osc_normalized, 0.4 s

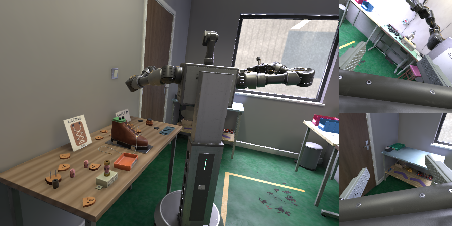R 404 -469 555, 99 13 -7, 15 -95 27, 110. L 485 105 432, -19 -98 -7, -89 14 43, 110. Base. Camera -1190 403 544, 96 -13 -26, -11 -99 9

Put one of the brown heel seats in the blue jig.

[0.000, 0.000, 0.000, 0.000, 0.000, 0.000, -1.00, 0.000, 0.000, 0.000, 0.000, 0.000, 0.000, -1.00, 0.004, 0.000, 0.062]
